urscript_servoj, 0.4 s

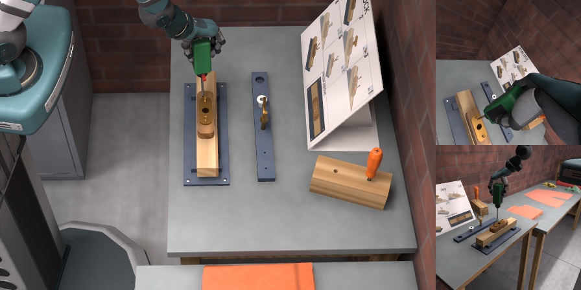R joints -36 36 134 -26 0, 408 275 292, 0 -1 -100, 80 60 0, 37, tips 15 19 124, 23 73 125, 5 69 125. Torso joints 966. Camera 624 -888 1603, -9 56 -82, 99 15 0
servoj([-0.6357, 0.6253, 2.3325, -0.4590, -0.0085])
rq_move(157)
set_thumb([0.015, 0.019, 0.124])
set_index([0.023, 0.073, 0.125])
set_middle([0.005, 0.069, 0.125])
set_torso([0.966])

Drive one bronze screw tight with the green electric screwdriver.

servoj([-0.6462, 0.6612, 2.2963, -0.4588, -0.0116])
rq_move(195)
set_thumb([0.019, 0.058, 0.111])
set_index([0.022, 0.054, 0.120])
set_middle([0.005, 0.049, 0.117])
